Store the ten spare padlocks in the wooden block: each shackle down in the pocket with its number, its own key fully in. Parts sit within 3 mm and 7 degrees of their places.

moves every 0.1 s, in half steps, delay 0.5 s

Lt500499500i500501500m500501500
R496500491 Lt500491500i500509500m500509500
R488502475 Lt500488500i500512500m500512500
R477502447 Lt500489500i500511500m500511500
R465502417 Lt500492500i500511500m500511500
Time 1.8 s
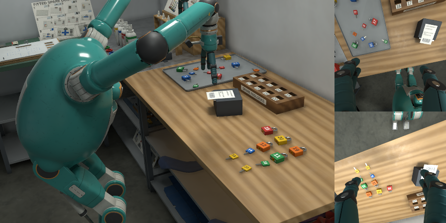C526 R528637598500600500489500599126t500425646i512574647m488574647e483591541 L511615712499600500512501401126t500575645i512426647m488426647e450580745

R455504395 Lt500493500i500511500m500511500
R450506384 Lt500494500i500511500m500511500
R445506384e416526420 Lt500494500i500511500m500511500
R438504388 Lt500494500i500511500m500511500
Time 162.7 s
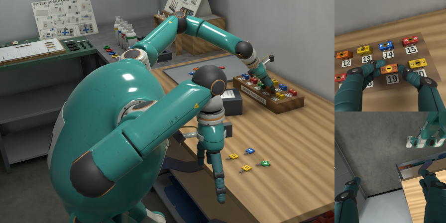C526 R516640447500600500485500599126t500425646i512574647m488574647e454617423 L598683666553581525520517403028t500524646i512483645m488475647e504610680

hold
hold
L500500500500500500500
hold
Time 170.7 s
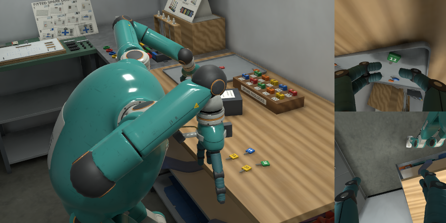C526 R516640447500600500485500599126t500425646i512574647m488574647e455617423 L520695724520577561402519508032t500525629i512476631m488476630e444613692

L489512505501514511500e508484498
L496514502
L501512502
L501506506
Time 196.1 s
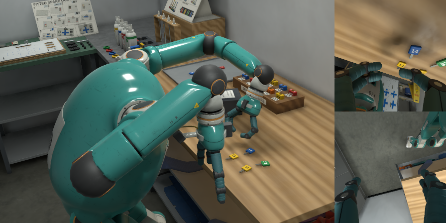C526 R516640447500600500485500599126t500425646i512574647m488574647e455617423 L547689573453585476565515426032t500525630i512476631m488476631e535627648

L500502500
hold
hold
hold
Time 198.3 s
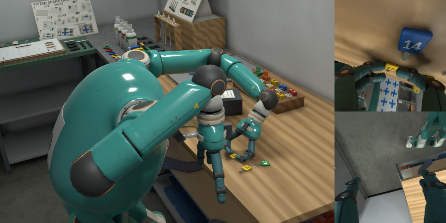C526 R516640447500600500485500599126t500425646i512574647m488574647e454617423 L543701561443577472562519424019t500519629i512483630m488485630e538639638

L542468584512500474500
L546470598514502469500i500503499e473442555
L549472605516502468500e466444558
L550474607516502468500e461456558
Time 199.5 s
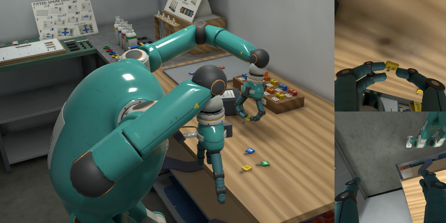C526 R516640447500600500485500599126t500425646i512574647m488574647e454617423 L564685603483598489567503426018t500519630i512483631m488486630e524617664

L552478606517500466500
L550478607517500466500e459492526
L550478607517500466500t500497499i500504499m500501500
L550476607517502466500t500496499
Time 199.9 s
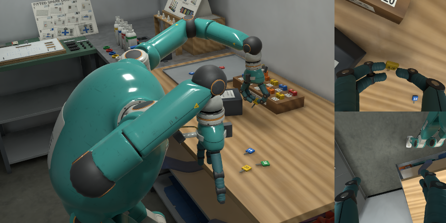C526 R516640447500600500485500599126t500425646i512574647m488574647e454617423 L576680627509600501566495425018t500519630i512483631m488486630e514613674

L550478607515502466500i500505498m500502499
L551478609515500466500t500496498
L550480607515500466500
L543492592515500471500t500495498i500506497m500502500
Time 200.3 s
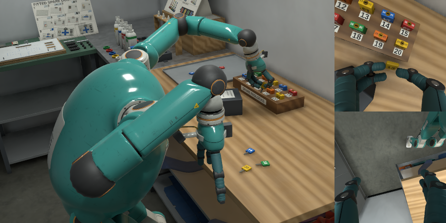C526 R516640447500600500485500599126t500425646i512574647m488574647e454617423 L588675651533593512564487424018t500519630i512483631m488486630e504612681

L537508578512500474500m500501500
L526530550509500481500
L515542526e508514498
L506538508501500497500t500496498
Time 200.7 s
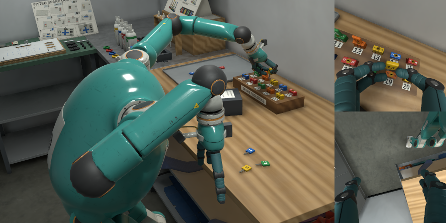C526 R516640447500600500485500599126t500425646i512574647m488574647e455617423 L600669675556580522559481421017t500519630i512483631m488487629e497614685

L501524502501500497500t500497499i500505498m500499501
L498516501
L500504500
Lt500497498
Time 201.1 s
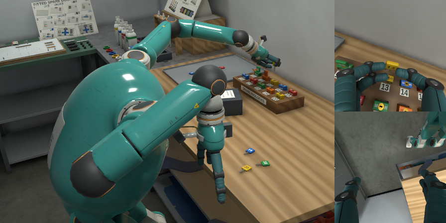C526 R516640447500600500485500599126t500425646i512574647m488574647e455617423 L608670693569566529555478419016t500519630i512483631m488489629e495618687

hold
hold
L498502492500502500500
L495504485500506500500
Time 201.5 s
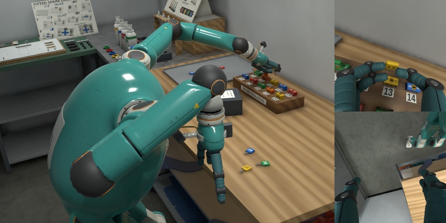C526 R516640447500600500485500599126t500425646i512574647m488574647e454617423 L609676694571564529554477419016t500519631i512483631m488488630e497619687

L492506477500512500500
L490508474499514498500
L491508482499510498500
L496506491500506500500
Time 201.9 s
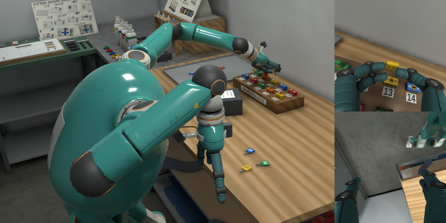C526 R516640447500600500485500599126t500425646i512574647m488574647e454617423 L609677693571564529554477419016t500519631i512483631m488488630e497620687

hold
L499502498
L499500498
hold
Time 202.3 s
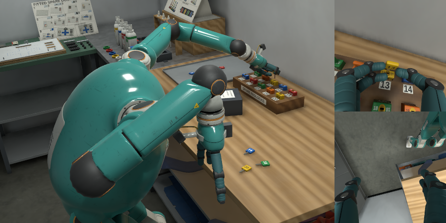C526 R516640447500600500485500599126t500425646i512574647m488574647e454617423 L607678689573564523547477415016t500519631i512483631m488488630e495620688

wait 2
L500502500
L498504501502502499500
L498508501
L500510500
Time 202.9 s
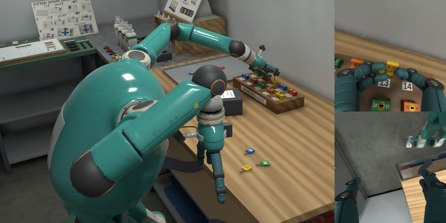C526 R516640447500600500485500599126t500425646i512574647m488574647e454617423 L607679688574564522546477414016t500519631i512483631m488488630e494620688

L500510500
L499510498
L499510498
L499510498500502500500
L499510498
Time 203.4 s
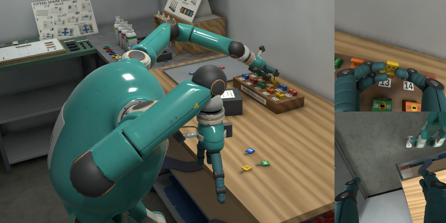C526 R516640447500600500485500599126t500425646i512574647m488574647e454617423 L607680688574564522545478413016t500519631i512483631m488488630e494620688

L499512498
L499510498
L499508498500502500500
L499506498
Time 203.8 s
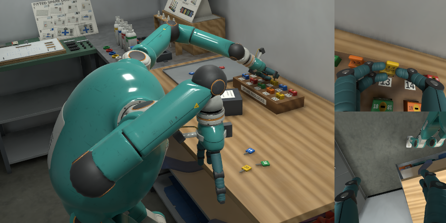C526 R516640447500600500485500599126t500425646i512574647m488574647e454617423 L606682688574563522545477413016t500519631i512483631m488488630e494621688

hold
hold
hold
Lt500499499i500502499
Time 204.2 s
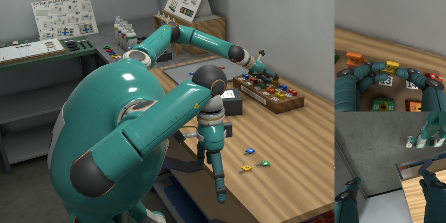C526 R516640447500600500485500599126t500425646i512574647m488574647e454617423 L606684687574563521544478413016t500519631i512483631m488488630e494622688

Lt500500499i500501500
Lt500502500i500498500m500498500
Lt500503500i500497500m500497500
Lt500504500i500495500m500495500
Lt500504500i500495500m500492500
Li500497499
Lt500501499
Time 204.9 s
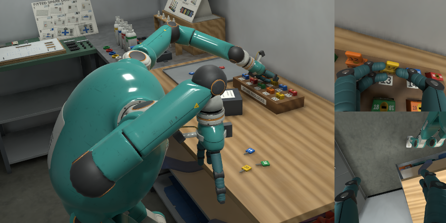C526 R516640447500600500485500599126t500425646i512574647m488574647e454617423 L606685687574564521543478413017t500519630i512483631m488488630e494622688

Lt500500499
hold
L498498501t500499500
L497494499
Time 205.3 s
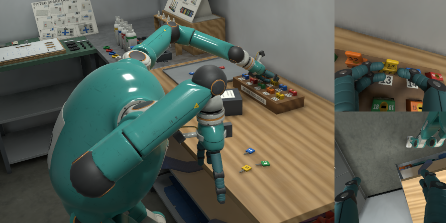C526 R516640447500600500485500599126t500425646i512574647m488574647e454617423 L606685687574564521543478413025t500523630i512479631m488483630e494622688

L496486495498500501500
L492476493
L487472477494498507500t500502500i500499500m500497500
L478476453490498516500
L471484425482498524500i500499500
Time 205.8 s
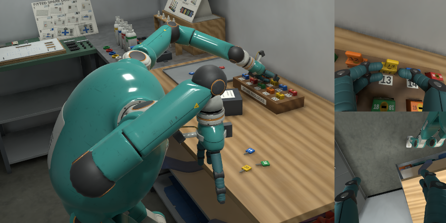C526 R516640447500600500485500599126t500425646i512574647m488574647e454617423 L606685687574564521543478413029t500524629i512478631m488479630e494622688

L465498402477496531500i500499500e520478486
L461508388473494537500e533478480
L459510385474492539500
L458512383475492541500
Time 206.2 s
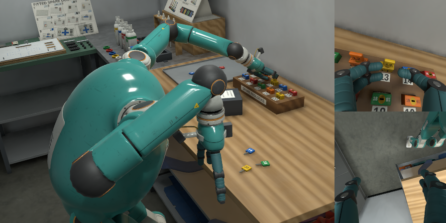C526 R516640447500600500485500599126t500425646i512574647m488574647e454617423 L604680685573566520545477414028t500523629i512477631m488478630e493620689

L459514385475492541500
L459512385475492541500
L459512385475492541500
L461512384477492540500e557504457
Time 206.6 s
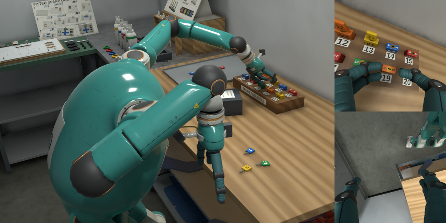C526 R516640447500600500485500599126t500425646i512574647m488574647e454617423 L596680665556582510553474419032t500525629i512476631m488476630e496615686

L459514385478490542500e556506454
L459514385478490543500e558514449
L459514385480492542500
L459514385480492542500
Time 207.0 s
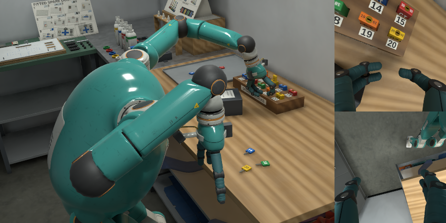C526 R516640447500600500485500599126t500425646i512574647m488574647e454617423 L585683635525597493566478429032t500525629i512476631m488476630e510616678

L459516385480492542500
L460516386482492542500
L461518388484492541500
L464520400486494535500
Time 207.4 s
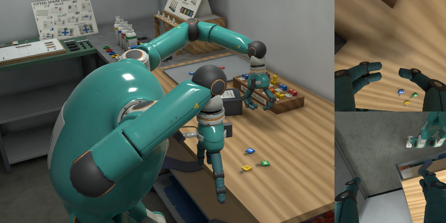C526 R516640447500600500485500599126t500425646i512574647m488574647e454617423 L575686609495597478577489437032t500525629i512476631m488476630e522618666

L470528423488496530500
L481528451491496519500e517530466
L491524476495498509500
L498514492
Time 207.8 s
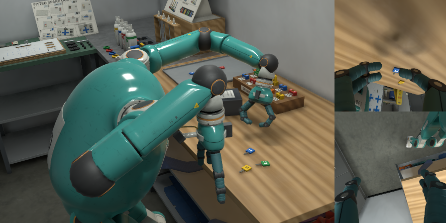C526 R516640447500600500485500599126t500425646i512574647m488574647e454617423 L566689587470589466581505441032t500525629i512476631m488476630e530625657

hold
hold
hold
hold
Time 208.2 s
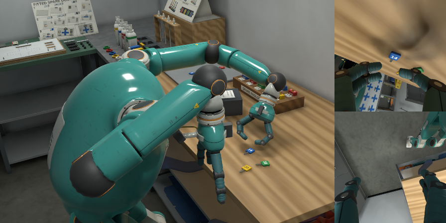C526 R516641447500600500485500599126t500425646i512574647m488574647e454617423 L559694569452577458580518443032t500525629i512476631m488476630e536634646

hold
L499506498500502500500
L499512498502504499500
L496518497503506501500
L496520497500508500500
L499520498
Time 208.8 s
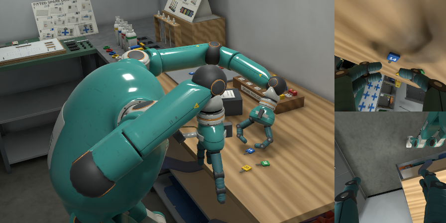C526 R516640447500600500485500599126t500425646i512574647m488574647e454617423 L559695568452576457580518443032t500525629i512476631m488476630e536635645

L500518500t500495500i500504500m500504500
L500512500i500505500m500510500
L500506500t500495500i500505500
L500504500i500505500m500505500
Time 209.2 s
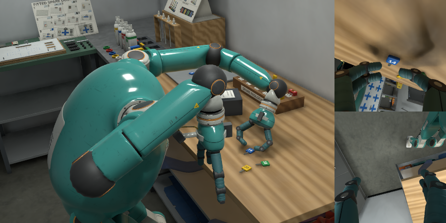C526 R516640447500600500485500599126t500425646i512574647m488574647e454617423 L558698568450576459578519441032t500525629i512476631m488476630e537636643

Lt500498500i500505500m500503500
Lt500498500i500505500
L502504499t500497500i500505500
Lt500500499i500501499
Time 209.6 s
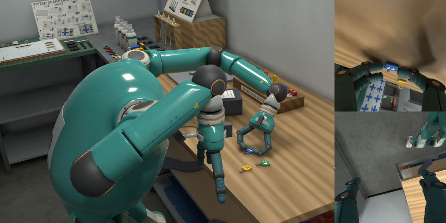C526 R516640447500600500485500599126t500425646i512574647m488574647e454617423 L558701567450576460577519439022t500520629i512480631m488483630e537638642

Lt500499498i500503499m500502499
L500502500500500500500t500498498
L500494500t500497499i500505499m500503499
L502484504502500499500
L510470517504502494500t500498500i500504499m500501500
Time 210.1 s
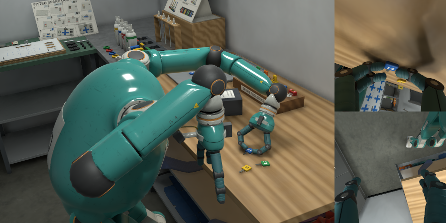C526 R516640447500600500485500599126t500425646i512574647m488574647e454617423 L558701567450577460577519440018t500518630i512481631m488486630e537638642

L519462535507502486500t500499499i500503499
L530460563510502475500t500499499
L544462588514504469500m500499500
L550466600518506463500t500498499
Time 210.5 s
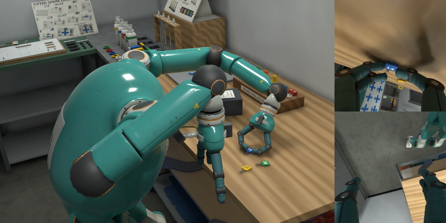C526 R516640447500600500485500599126t500425646i512574647m488574647e454617423 L558700568450577460577519440016t500518629i512482631m488488629e537637642

L551468604521506461500
L553468608521506461500
L553468608521506459500
L552470606521506461500e459458544
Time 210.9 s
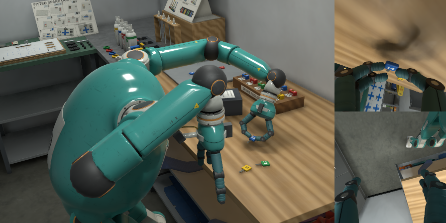C526 R516640447500600500485500599126t500425646i512574647m488574647e454617423 L564693578461585466579512440017t500519629i512482631m488488629e535630647

L553468608523506460500
L552468606523506460500
L553470608524504462500
L553472608524504462500
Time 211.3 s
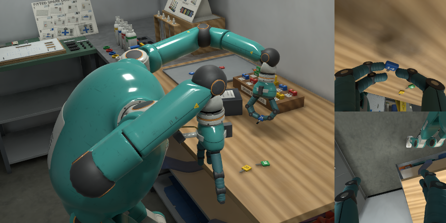C526 R516640447500600500485500599126t500425646i512574647m488574647e454617423 L576686602487597481577498437017t500519629i512482631m488488630e528620659

L552472606524506462500
L552472606524506462500
L553472608526504461500t500497499i500504499m500501500
L553472608526504461500m500502500e469498523
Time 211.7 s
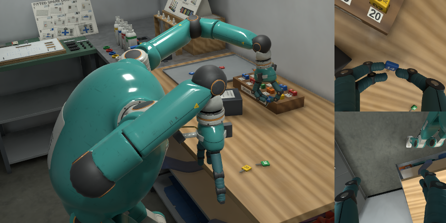C526 R516640447500600500485500599126t500425646i512574647m488574647e454617423 L588679626516599497572486432017t500519629i512482631m488488630e519613668

L551474604527504463500i500505498
L547486595524504467500t500496499
L540504581519502471500
L528524555513502481500m500501500
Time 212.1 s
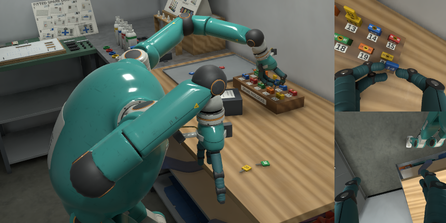C526 R516640447500600500485500599126t500425646i512574647m488574647e455617423 L601672650544589513564479426017t500518629i512482631m488488630e511611675

L514542531508500489500t500496498i500506498
L506540513504500494500
L502526504t500498499i500504499m500499501
L502512499i500504498
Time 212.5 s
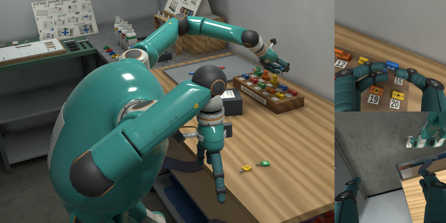C526 R516640447500600500485500599126t500425646i512574647m488574647e454617423 L612668672565571527556478420015t500518630i512482631m488489629e505613680

Lm500499500
hold
hold
hold
